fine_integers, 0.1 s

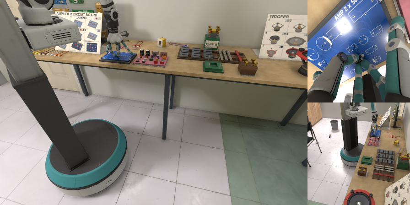R 437 80 822, 0 0 -100, -83 -56 0, 11, tips 0 -13 147, 100 -32 140, 8 10 147, -8 11 146, -102 -34 138. Base. Camera -81 -889 1239, 52 58 -63, 74 -67 -1
43660,7965,82186,27735,-14654,-1,1077,0,-1317,14693,9951,-3205,14025,812,1046,14660,-827,1098,14639,-10183,-3366,13849,0,0,0

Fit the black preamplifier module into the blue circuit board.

43648,7948,81899,27733,-14652,-5,0,0,-775,14383,10387,-3352,13627,675,594,14456,-744,752,14477,-10374,-3432,13695,0,3,0
